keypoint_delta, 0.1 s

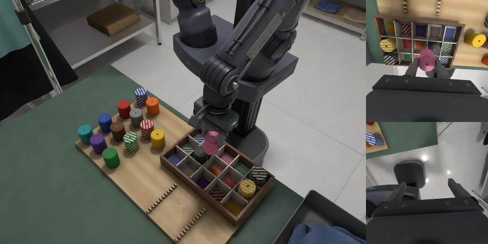R -213 519 1030, 0 100 0, -66 0 75, 110. L 75 625 478, -1 100 0, -72 0 69, 44. Base. Camera 780, -1 76 65, 100 1 0

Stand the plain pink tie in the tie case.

R500500500500500500500500500 L538507508504501497497501504 B500500500
